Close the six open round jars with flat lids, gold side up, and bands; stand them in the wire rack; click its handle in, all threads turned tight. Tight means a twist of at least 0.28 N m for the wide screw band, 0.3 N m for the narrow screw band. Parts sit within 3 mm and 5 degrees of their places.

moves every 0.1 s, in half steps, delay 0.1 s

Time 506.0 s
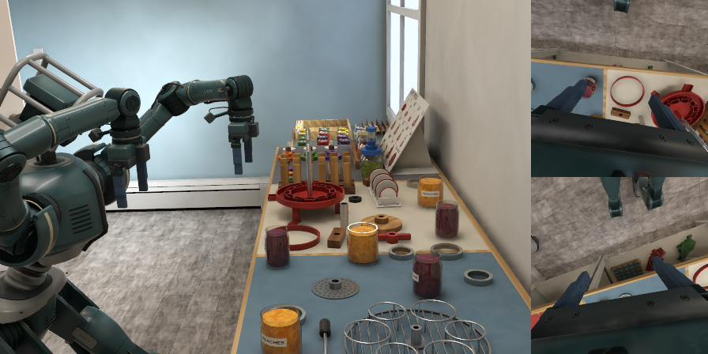C516 R420610592500600500520500598110e372568536 L480616671500600500519501598110e429575724

hold
R500498500 L500496500
R500490500e500490500 L500490500e500490500
R500478500e500476500 L500478500e500476500
R500466500e500464500 L500468500e500464500
R500458500e500460500 L500458500e500460500
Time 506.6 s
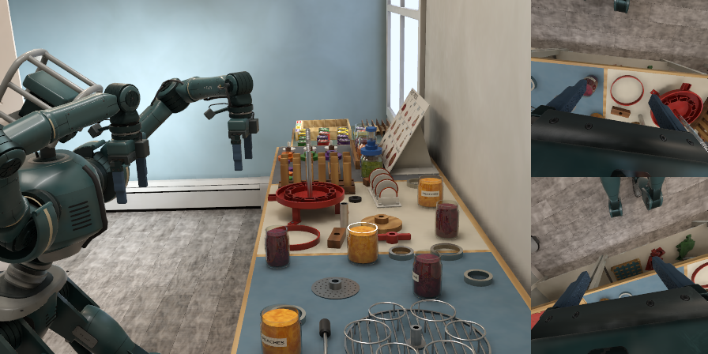C516 R420607592500600500520500598110e372566536 L480612671500600499519501598110e429572724

R500450500e499456502 L500450500e499456497
R500448500e499456502 L500448500e499456497
R500454500e500458500 L500452500e501458498
R500458500e500458500 L500458500e500458500
R500458500e500458500 L500460500e500458500
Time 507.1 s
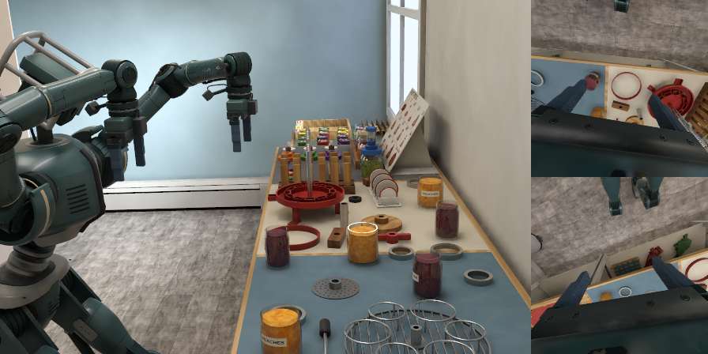C516 R420594592500600500519500598110e372554537 L480599671500600499519501598110e429561724

R500460500e500458500 L500460500e500458500
R500460500e500458500 L500458500e500458500
R500458500e500458500 L500458500e500458500
R500458500e500460500 L500460500e500458500
R500462500e501460498 L500462500e500460500
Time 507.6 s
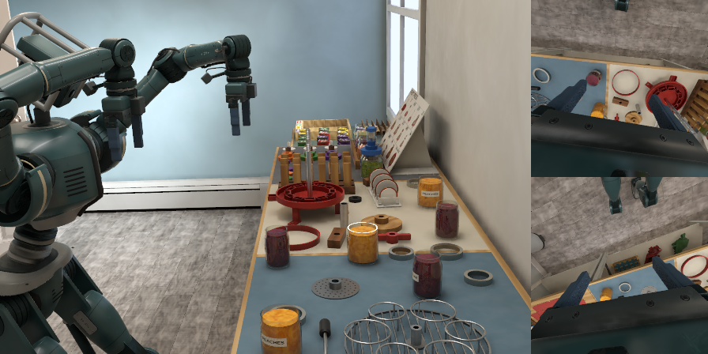C516 R420583592500600500520500598110e372543537 L480588671500600499519501598110e429550724

R500462500e501460498 L500460500e502460501
R500458500e500458500 L500458500e502458501
R500456500e500456500 L500456500e500458500
R500458500e500458500 L500458500e500458500
R500458500e500458500 L500458500e500458500
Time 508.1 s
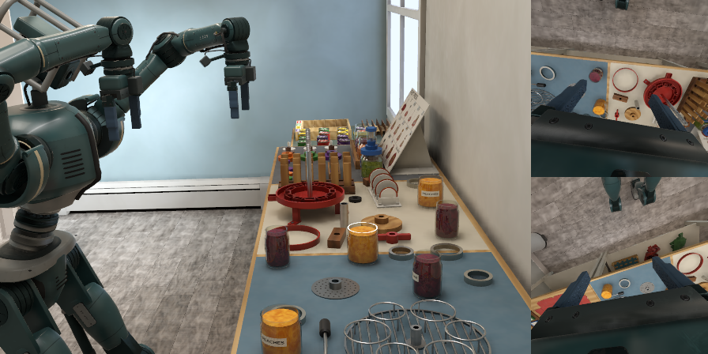C516 R420572592500600500520500598110e372532537 L480577671500600499519501598110e429539724

R500458500e500458500 L500458500e500458500
R500458500e500458500 L500458500e500458500
R500460500e500458500 L500460500e500458500
R500466500e501460498 L500466500e501460503
R500476500e501466498 L500476500e501466504
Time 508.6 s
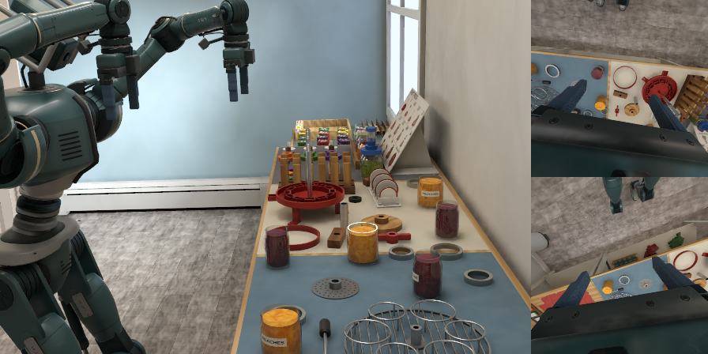C516 R420561592500600500519500598110e372521537 L480566671500600499519501598110e429528724

R500488500e501482498 L500488500e501482503
hold
hold
hold
hold
R509512493501512503494
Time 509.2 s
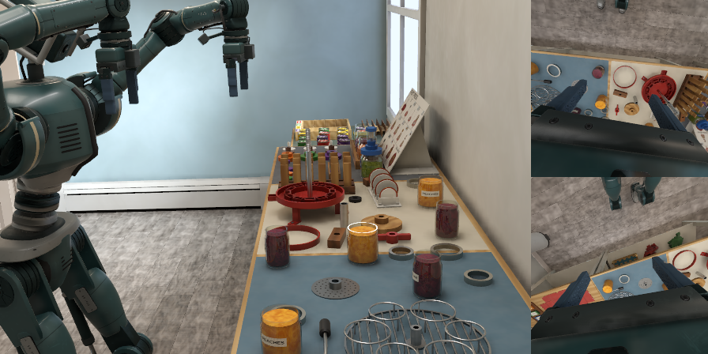C516 R420559592500600500520500598110e372517536 L480564671500600499519501598110e429523724

R521526482502528505500
R537548467503552510500e512512491
R550564456506570513500e514516490
R557572452509580512500
R560574451511582512500e525544473
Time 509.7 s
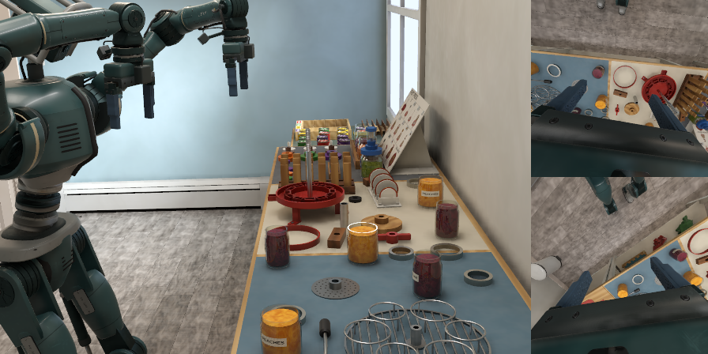C516 R427568586494600504552500586104e375519534 L480564671500600499519501598110e429523724

R562574450511582510500e526552469
R562576450512582508500e521558465
R563576452515582505500e515562465
R565576453516582502500e508564465
R566574451515584499500e504558470
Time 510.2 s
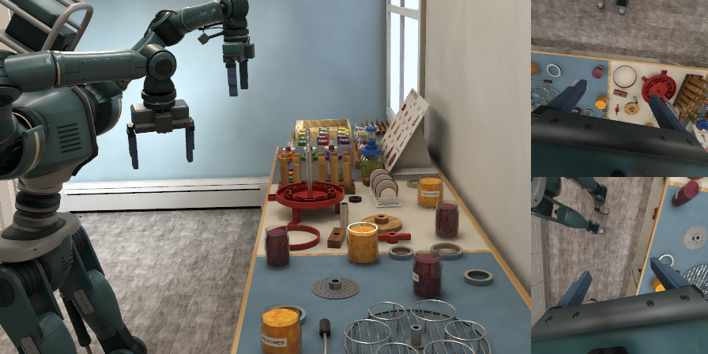C516 R443588573494598521596501526104e381533526 L480564671500600499519501598110e429523724

R567574449515584499500e502558471
R569574448515582495500
R571574449513582492500
R572572447514582490500e499544485
R571572444512584489500e502544488
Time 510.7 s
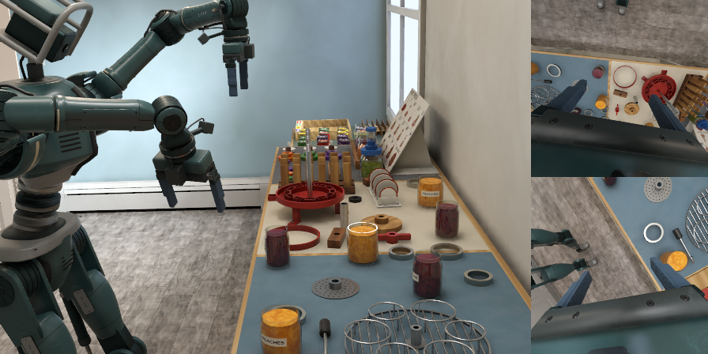C516 R461609560517594531588500452104e382547520 L480564671500600500519500598110e429523725

R571574442509584486500e507542492
R571572442508582484500e514540496
R570572440506582483500e524534504
R568570439504582482500e534532512
R561562447502572484500e539534516
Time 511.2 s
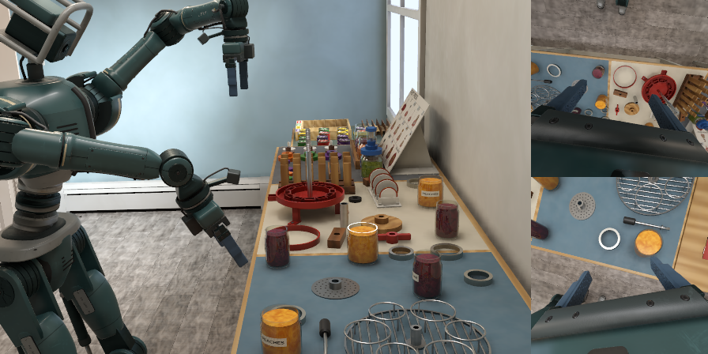C516 R480629544546588515530500405104e385558519 L480564671500600500519501598110e429523724

R550550456499560485500e540534518
R537534468498544489500e533530516
R524520481498528493500e521518512
R512506491
hold
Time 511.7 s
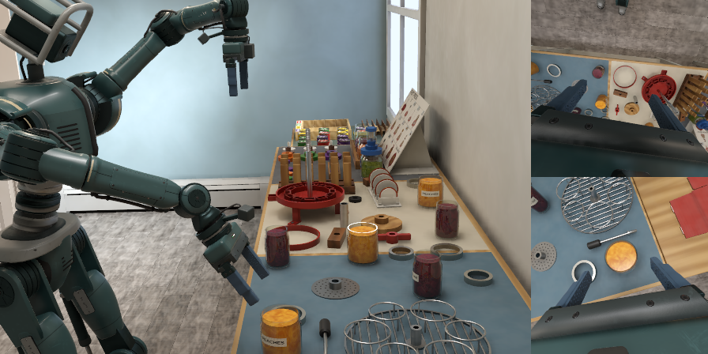C516 R491641533556582490482500402104e393566522 L480564671500600499519501598110e429523724

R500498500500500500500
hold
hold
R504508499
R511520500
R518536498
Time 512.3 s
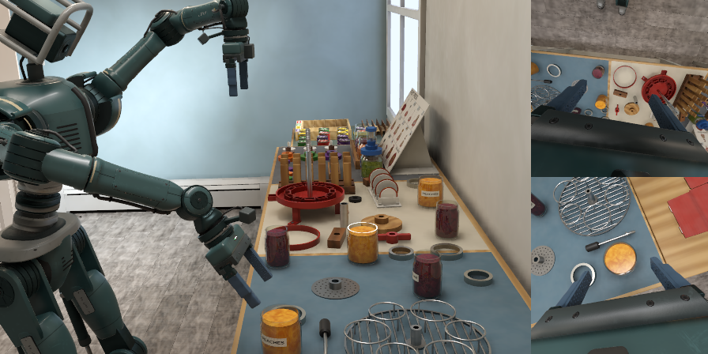C516 R492643533556582489480500402104e394566523 L480564671500600499519501598110e429523724

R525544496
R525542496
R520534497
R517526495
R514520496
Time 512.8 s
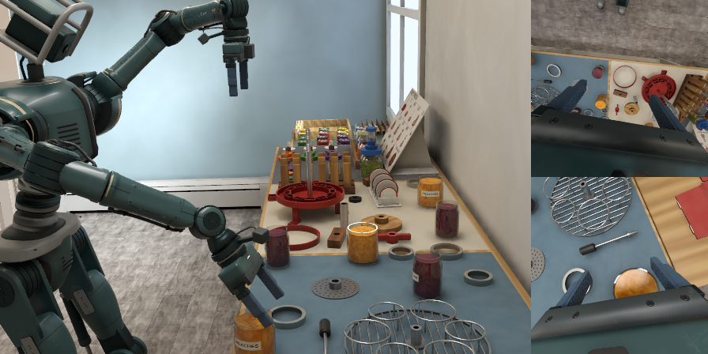C516 R497653532556582489480500402104e400572527 L480564671500600499519501598110e429523724

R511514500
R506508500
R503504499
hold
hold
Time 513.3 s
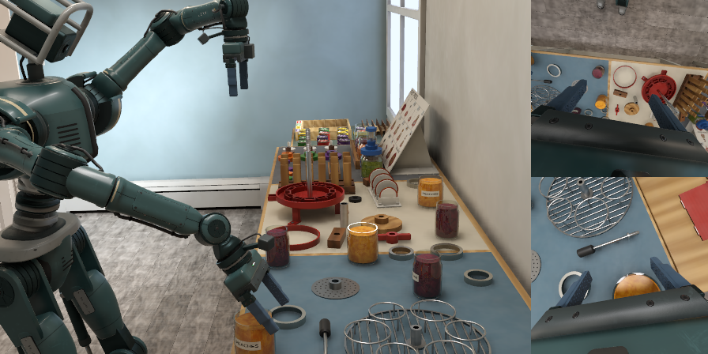C516 R499655532556582489480500402104e403575529 L480564671500600499519501598110e429523724

hold
R495492502
R489484502
R478470503
R471460503
R471458505
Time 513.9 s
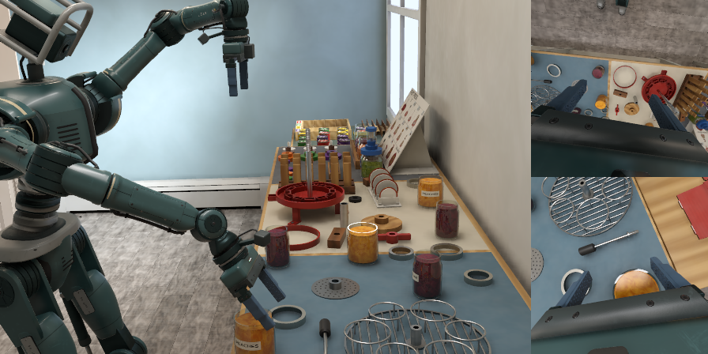C516 R497652532556582489480500402104e400573527 L480564671500600499519501598110e429523724

R473462505e476468483
R479472505e481478487
R486480504e486488491
hold
hold
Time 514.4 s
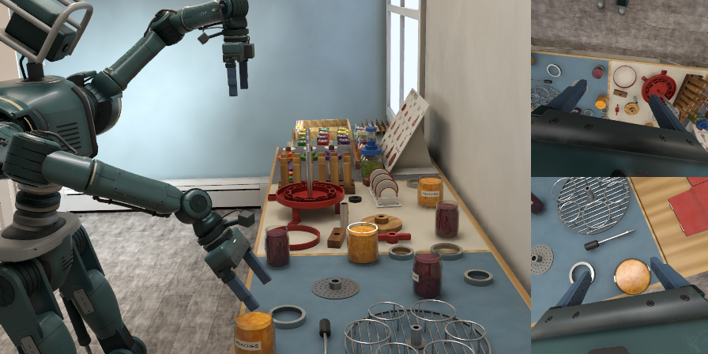C516 R491643534556582489480500402104e394567523 L480564671500600499519501598110e429523725

R500500500
hold
hold
R475498498502518511500
R453496494505534521500
R451494495507538522500
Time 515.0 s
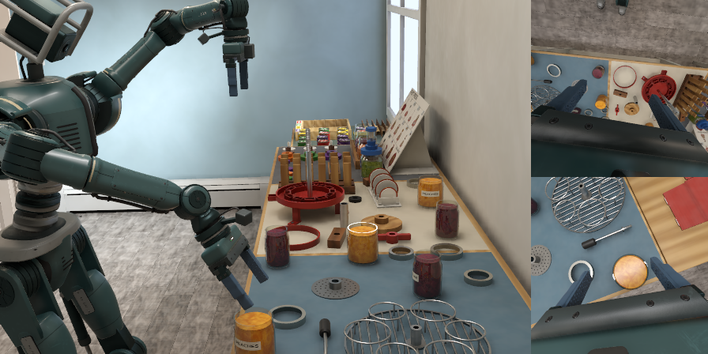C516 R487643533551585485472500404104e393566522 L480564671500600500519501598110e429523724

R460494499509530518500
R477498500504518512500
hold
hold
hold
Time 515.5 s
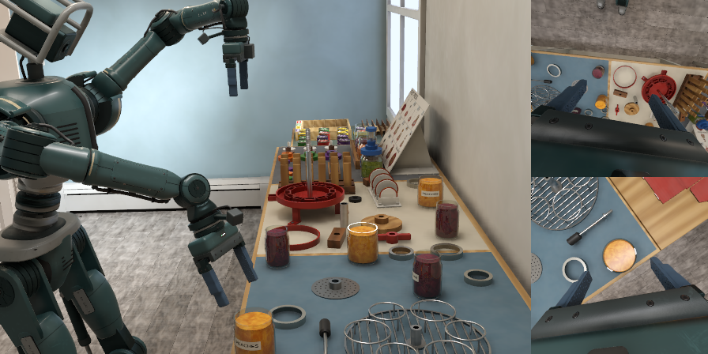C516 R480642533538591480455499411104e393563522 L480564671500600500519501598110e429523724

hold
R503508497
R508520494
R513534492
R516544491
R516544491
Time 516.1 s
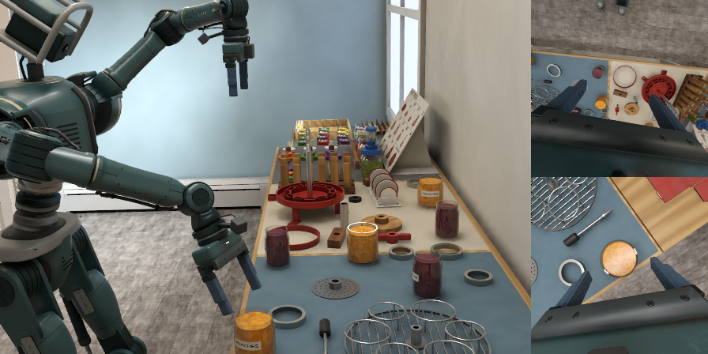C516 R482647531538591481455499411104e395566523 L480564671500600499519501598110e429523724

R513536492
R513528494e513512511
R510522495e509506510
R506516496
R504508499
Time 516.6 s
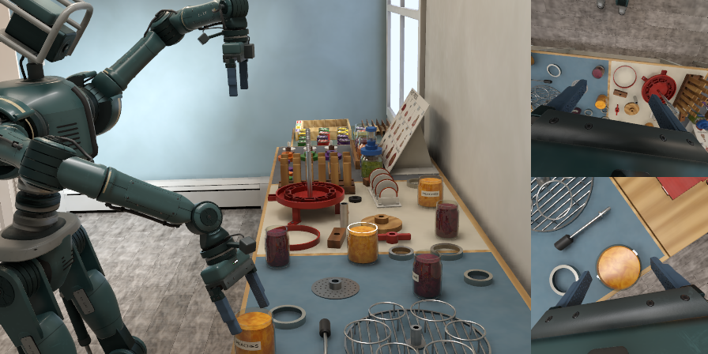C516 R485655529538591481455499411104e399570526 L480564671500600499519501598110e429523725

R503502499
hold
hold
R500500500500500500460
R500500500500500500460
R500500500500500500460
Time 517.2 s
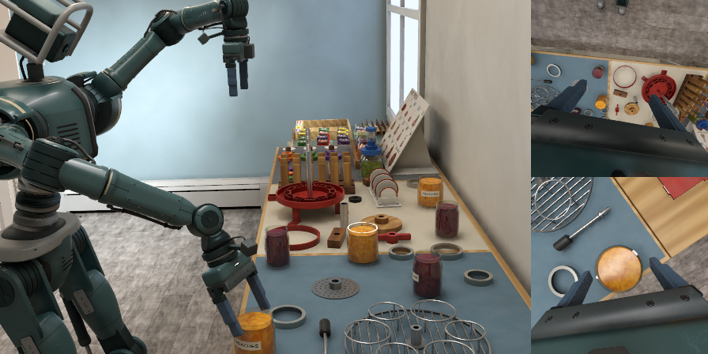C516 R486656529538591481455499411097e400571527 L480564671500600499519501598110e429523724

R500500500500500500460
R500500500500500500460
R500500500500500500490
R500494500500500500490 L496506499501496503500
R500484500500500500490 L489512494501488509500
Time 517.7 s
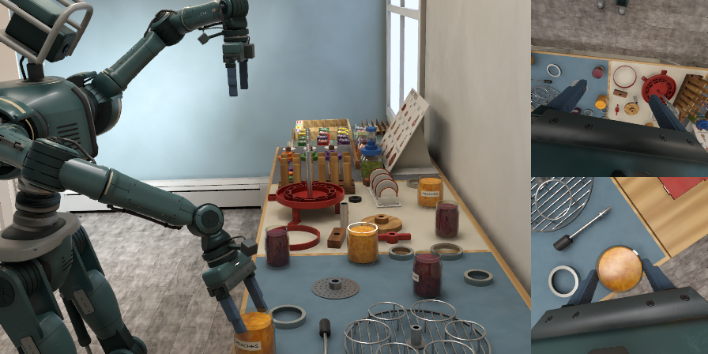C516 R486656529538591481455499411078e400571527 L480564671500600500519501598110e429523724

R500466500501498498500 L481524489502476520500
R500442500501494498500 L470538483502464530500
R497422503501480498500 L464546477500456536500
R493412508501460498500 L463548474497454537500
R488408509500442500500 L461546471493454538500e516524502
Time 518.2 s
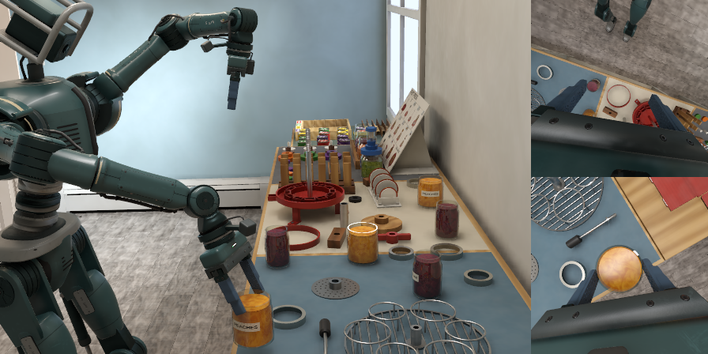C516 R485644530540591485465500406078e396567524 L474573666477597497490501599110e433526721

R486406510500428500500 L461546471491452537500e513526511
R485406512501420498500 L464544470487452536500e511530523
R483406513501416498500 L465544468484452534500e509536535
R481404512499416497500 L467544467480452533500e504538542
R479406512499416497500 L469544468478454532500e500540549
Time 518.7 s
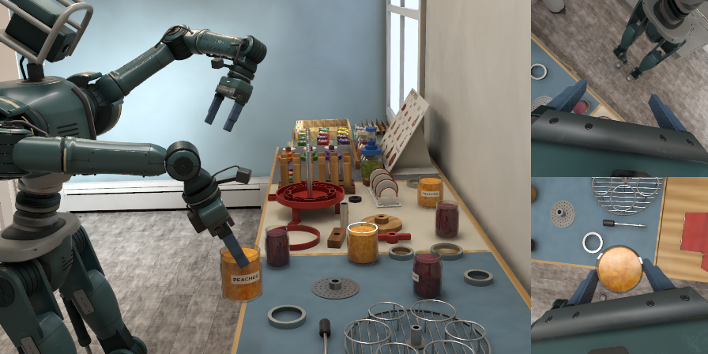C516 R481620532539591514532500405078e385562518 L464585658452583471448500586110e437534725

R480412510501422498500 L470542466475454529500e493542555
R483422511501432498500 L472542465471452528500e489548560
R487440508501448498500 L473542467470452525500e484552562
R492458506501466498500 L475540468469454523500e481554561
R495478502500482500500 L478540467466454518500e477560560
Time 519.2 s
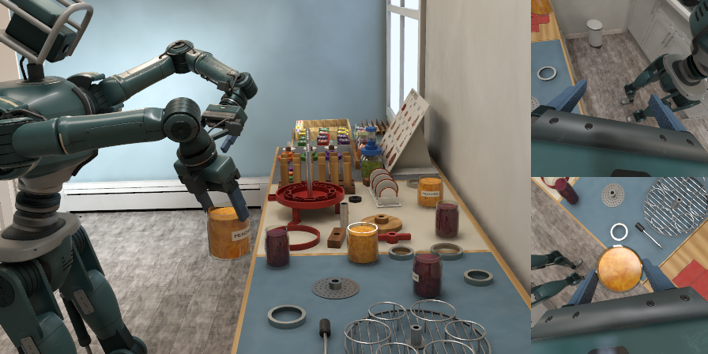C516 R477601534525591534580500440078e388558520 L457596649454558432417500556110e435546740

R497490503 L480540467465452515500e473566558
L479540469464452513500e473576552
L479538469461454509500e473586546
L482536472462456506500
L486532478467460503500
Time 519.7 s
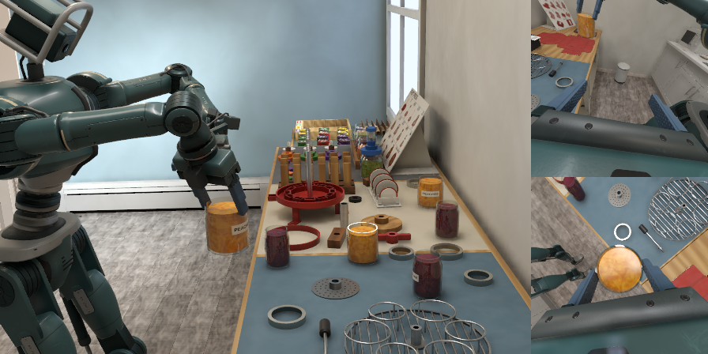C516 R476599535523591535583500444078e389557521 L451607640484525405401500516110e428564754

L491526484476468502500e472588518
L493518491483478500500e478566509
L495510496490488499500e486540504
L498504499e493518502
hold
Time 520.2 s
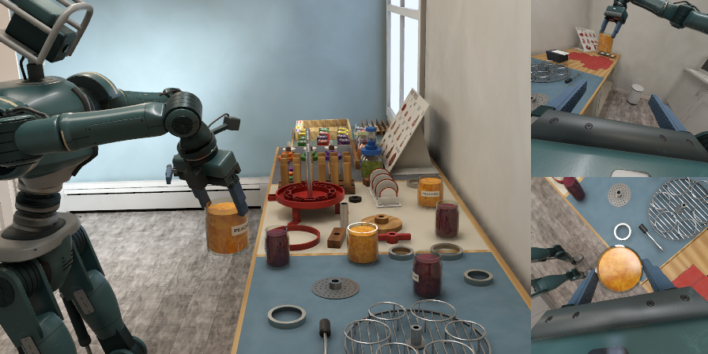C516 R476599534523591535583500444078e389557521 L449612637506509401400500494110e422584759

hold
hold
hold
B501503503
B503507507
L499500502 B505512511
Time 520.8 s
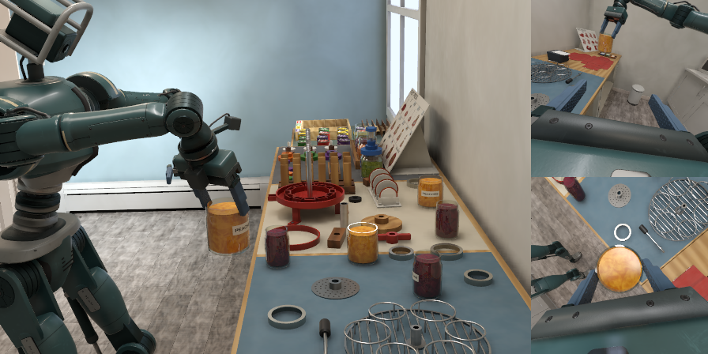C516 R477600535523591535583500445078e389557521 L450613638506509401400500494110e422585759

R501496503 B507515514
B509519517
B510522520
B511526524
B512529527
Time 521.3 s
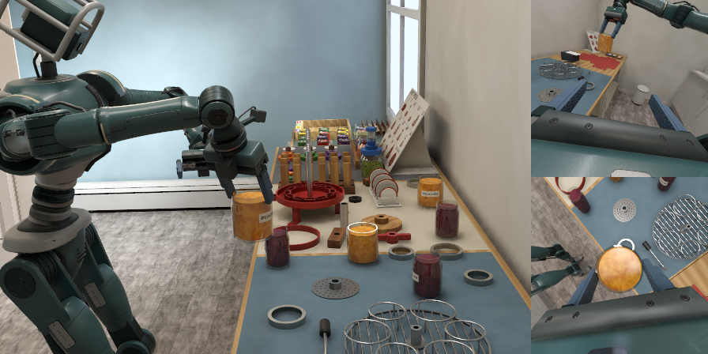C516 R490600552521591536586500450078e402557531 L456613653512509401401500488110e421585771

B513531529
B514533531
B515536533
B515538535
B516539536
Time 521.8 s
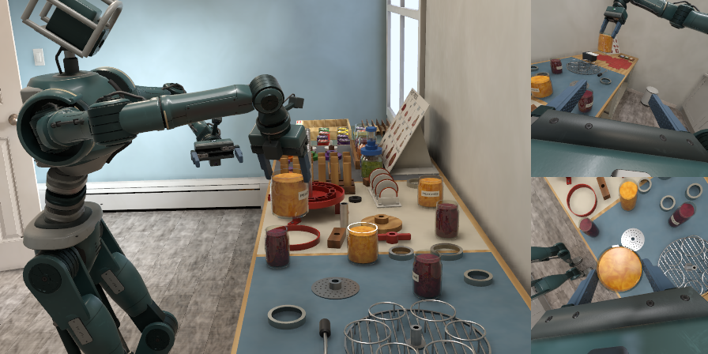C516 R510600585517591539592500460078e424557553 L465613681523509403403500477110e416585793

B516539536
B517539536
B517540537
B516540537
B516539536
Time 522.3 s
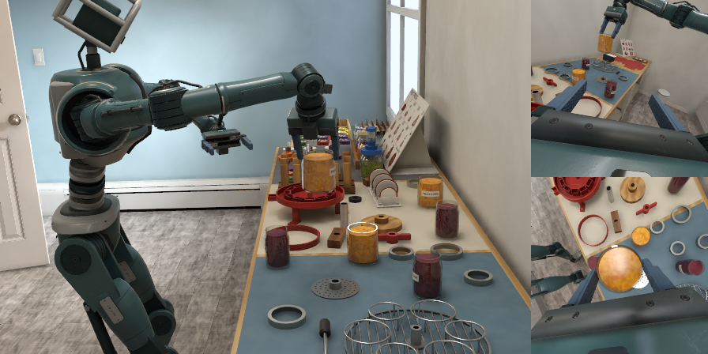C516 R529600627511591541596500473078e448557583 L471613716536509407407500464110e408585820

B515537535
B515536533
B514534531
B514532529
B512529527
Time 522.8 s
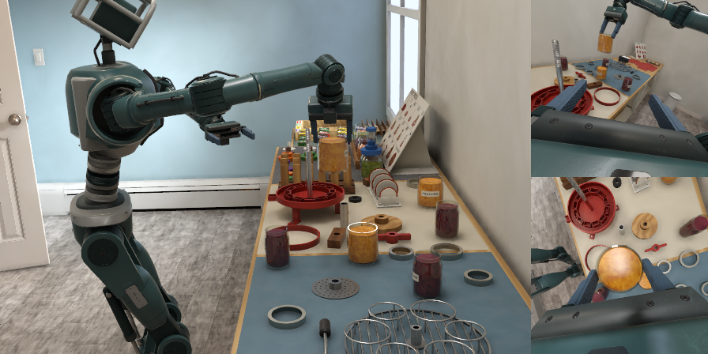C516 R541600667506591541599500485078e466557614 L473613748548509412412500452110e397585844

B511526524
B510522521
B508519518
B507515515
B505512511
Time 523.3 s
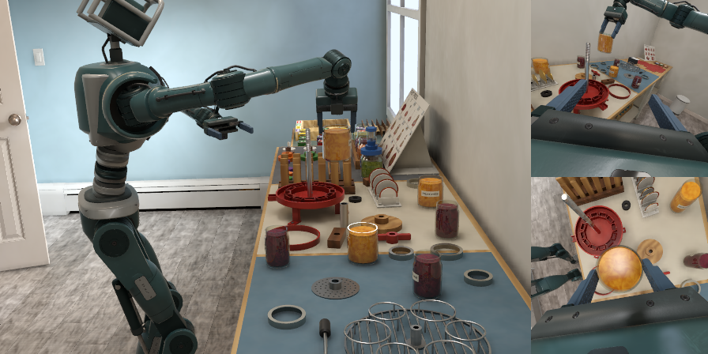C516 R546600693503591542600500493078e476557637 L471613769554509417416500445110e387585859

B503508507
B502504503
B503502504
B508505509
B516511517
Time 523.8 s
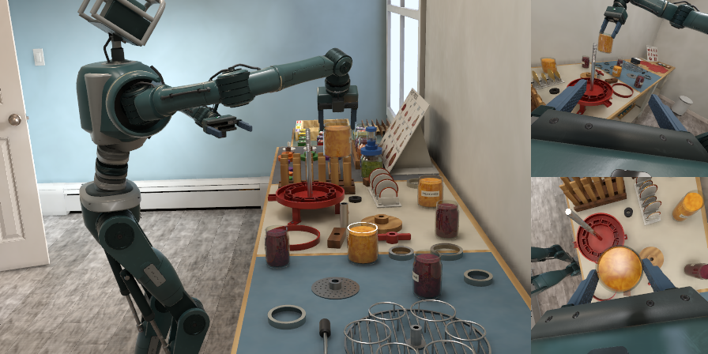C516 R547599700502591542600500495078e479557643 L471612774556509418418500443110e384585864

B525518524
B532523532
B537528539
B542532544
B546535548
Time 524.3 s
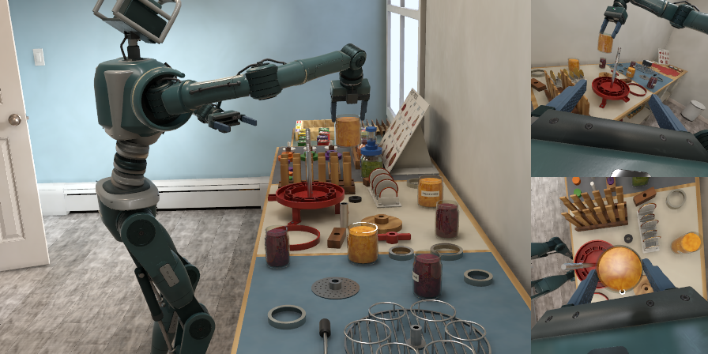C516 R560600735497591542600500507078e496557667 L476613800565509425424500434110e380585877

B549537552
B551539554
B552540555
B551540555
B550539553
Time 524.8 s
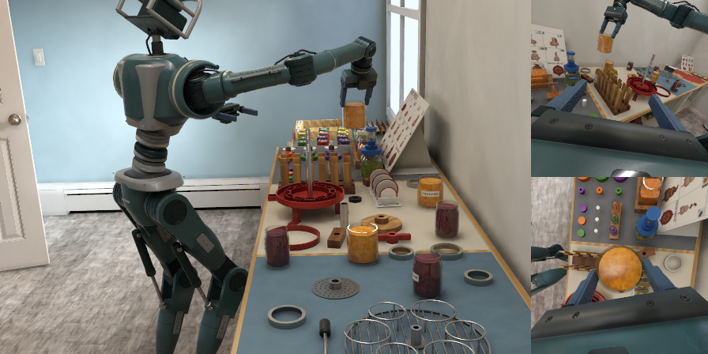C516 R572600799489591541597500526078e523557719 L477613846579509439439500421110e369585903

B548536550
B544533547
B539529542
B533525535
B527520528
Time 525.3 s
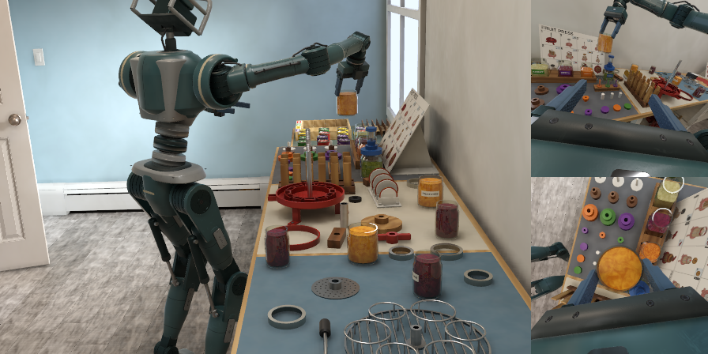C516 R573600857482591538591500542078e538557771 L471613887588509453453500412110e353585924

B520515521
B513509514
B506504506
hold
R499494496502500501500
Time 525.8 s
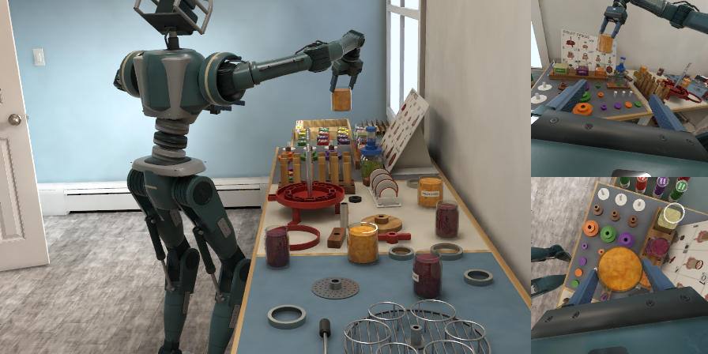C516 R570600876480591537588500547078e542557792 L467613900591509458458500409110e346585932

hold
hold
hold
hold
hold
L511504498
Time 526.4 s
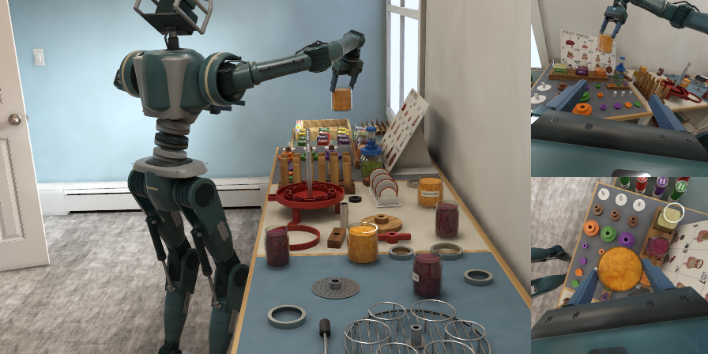C516 R570599875480591537588500547078e542557791 L467613899591509458458500409110e347585932

R496498501 L530510494
R484506503 L553518489
R466518505 L569526486
R438536512 L579528486
R417548519 L582530484
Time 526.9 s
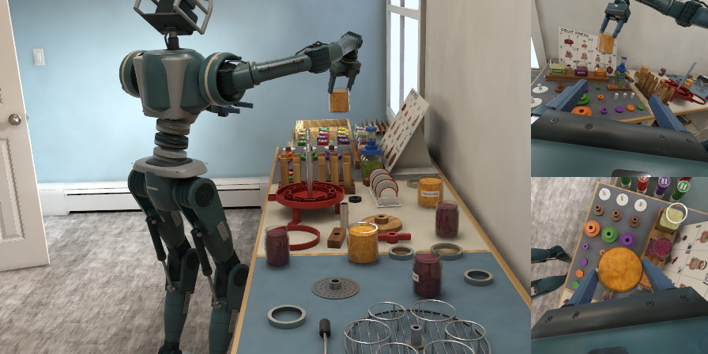C516 R567602876480591537588500547078e542558790 L477616897590509458458500409110e357591934

R405556522 L582530484
R403556521 L582530484
R408548520 L582530484
R418538522500500500500e500500517 L582528484
R429526521 L582528484
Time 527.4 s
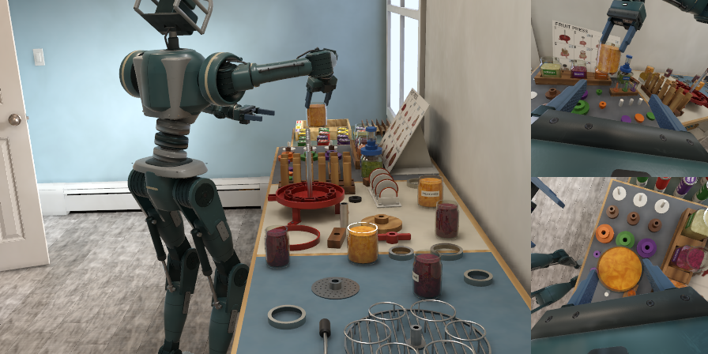C516 R543616882480590538588500547078e542562787 L500624893590508458458500409110e379601933

R437516522500500500500 L579530486
R441512524 L572526487e574510477
R443510524 L562522488
R448508522 L543514492
R455506518 L525510496
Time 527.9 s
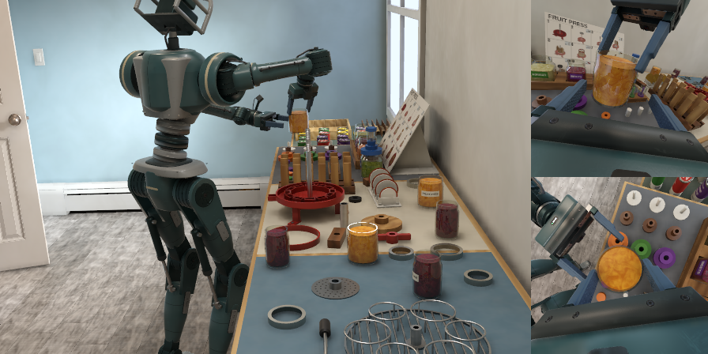C516 R526622888480591538588500547078e542561793 L520631890590508458458500409110e400606927

R467502514500500500500 L509504499
R480498508
R492498504 L500500500
hold
R500496500
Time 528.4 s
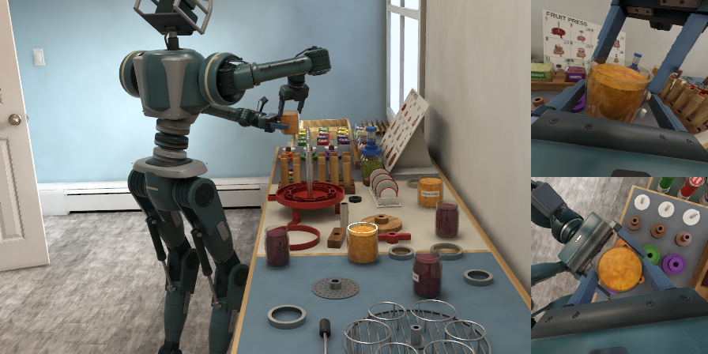C516 R518623891480591537588500547078e542561798 L523633889591508458458500409110e403607925

hold
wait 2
L500498506
L500498511
L502498513
L501498509
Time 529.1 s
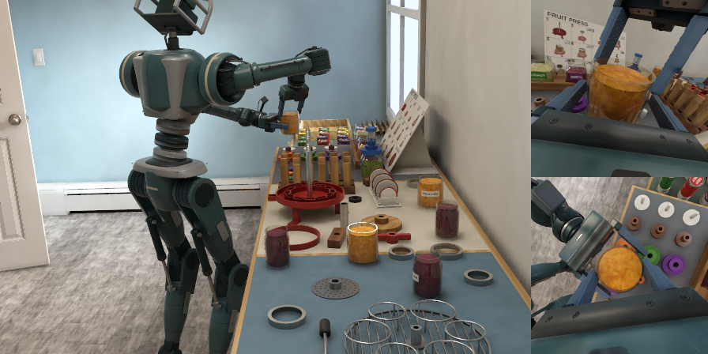C516 R518623892480591537588500547078e542561798 L523633890591509459458500409110e403606926

L501498504
hold
hold
L500500500502500501460
L500500500502500501460
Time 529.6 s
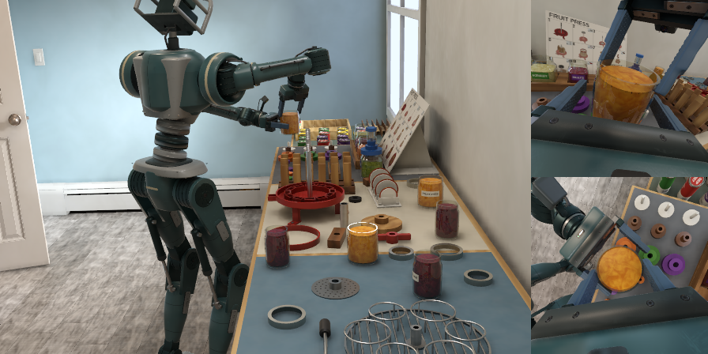C516 R518623892480591537588500547078e542561798 L524632891591509459458500409110e403605926

L500500500500500500460
L498500499500500500460
L498500499500500500460
L499500502500500500460
L500500500500500500490
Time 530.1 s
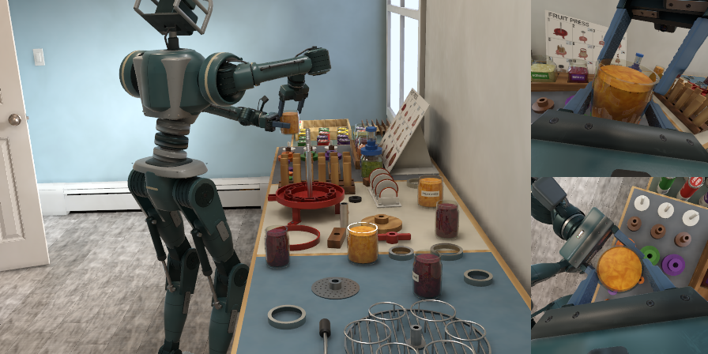C516 R518623892480591538588500547078e542561798 L524633891590509458458500409081e403605926

L500500500500500500490
L500500500500500500490
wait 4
R499500497500500500516
hold
L500496500
hold
R500492500
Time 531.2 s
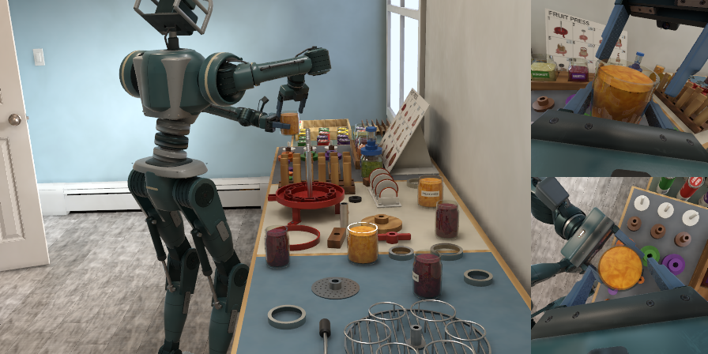C516 R518623891480590538588499547094e542561798 L524633892590509459458500409080e403605926

R500480500
R506462489498502499496
R520448469494504498500
R542452443489508496500e499474455
R562476416484512492500e499482438
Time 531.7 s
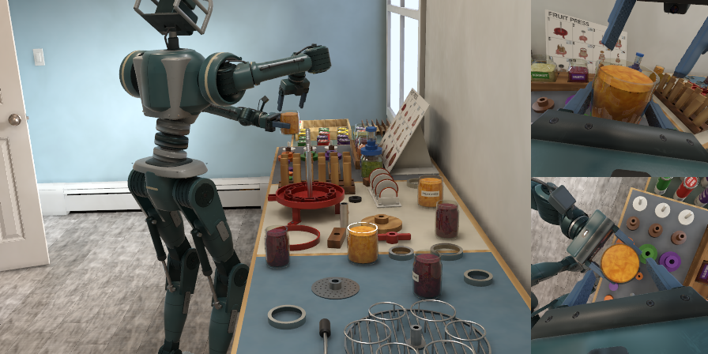C516 R520616889481591536589500546090e542558795 L524633892590509458458500409080e403605926

R574496399482514491500e498494423
R576502393481514493500
R576502393479514493500
R576502393479514493500
R578502394479514493500
